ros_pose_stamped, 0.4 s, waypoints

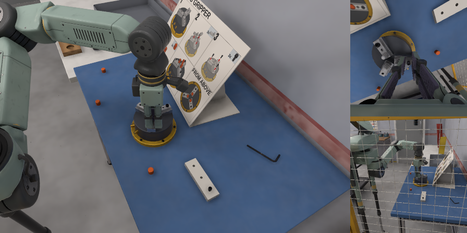R 583 59 103, 0 0 -100, -46 -89 0, 15. Camera 419 -334 601, 33 57 -75, 88 -47 4
pose: {position: {x: 0.5829, y: 0.0590, z: 0.1027}, orientation: {x: 0.972, y: -0.236, z: -0.002, w: 0.001}}
gripper: {position: 0.0150}

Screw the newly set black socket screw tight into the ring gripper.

pose: {position: {x: 0.5801, y: 0.0571, z: 0.1031}, orientation: {x: 0.898, y: -0.439, z: 0.000, w: 0.000}}
gripper: {position: 0.0071}
